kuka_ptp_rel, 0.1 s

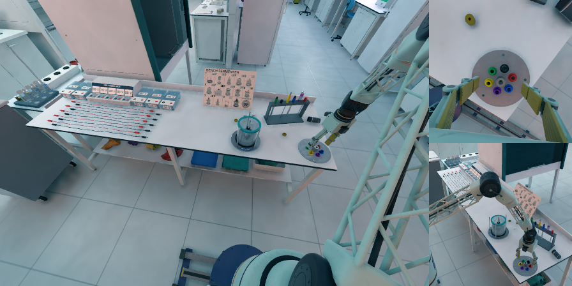R joints 24 57 93 0 30 -50, 802 -337 67, 0 0 -100, 44 -90 0, 125. Torso joints 241. Base. Camera 55 224 865, 62 11 -78, 18 -98 0

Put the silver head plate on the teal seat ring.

PTP_REL {A1 -0.06, A2 0.19, A3 0.00, A4 -0.07, A5 -0.13, A6 -3.79}
